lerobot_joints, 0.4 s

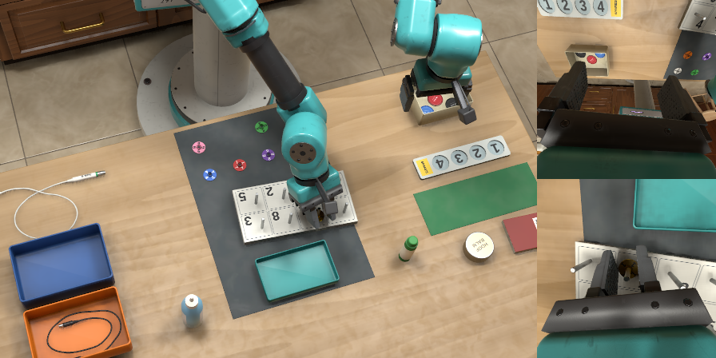R joints -22 61 86 -63 20 55, 786 72 43, 47 17 -87, 34 -94 0, 27. L joints -7 31 86 -22 66 16, 662 291 250, 0 0 -100, 0 -100 0, 94. Camera 1470 -258 1693, -42 13 -90, 17 98 6
{"right_j1.pos": -22.1, "right_j2.pos": 61.5, "right_j3.pos": 85.7, "right_j4.pos": -63.5, "right_j5.pos": 19.7, "right_j6.pos": 55.5, "right_grip.pos": 29, "left_j1.pos": -6.7, "left_j2.pos": 31.5, "left_j3.pos": 86.3, "left_j4.pos": -21.8, "left_j5.pos": 66.2, "left_j6.pos": 16.3, "left_grip.pos": 100}

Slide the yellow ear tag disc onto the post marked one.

{"right_j1.pos": -21.7, "right_j2.pos": 62.0, "right_j3.pos": 86.0, "right_j4.pos": -65.7, "right_j5.pos": 19.1, "right_j6.pos": 57.5, "right_grip.pos": 25, "left_j1.pos": -6.7, "left_j2.pos": 31.5, "left_j3.pos": 86.3, "left_j4.pos": -21.8, "left_j5.pos": 66.2, "left_j6.pos": 16.3, "left_grip.pos": 100}
